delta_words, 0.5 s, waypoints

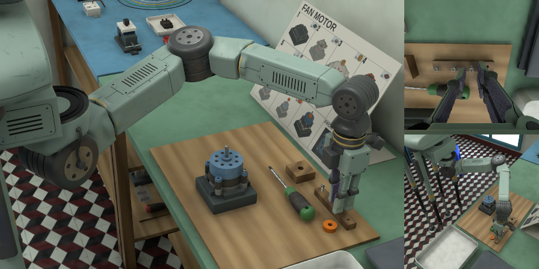R 286 807 973, 0 100 0, 39 0 -92, 22. Base. Camera 864, 0 55 83, 100 0 0

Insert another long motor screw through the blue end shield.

R right 0 close 22 B500500500
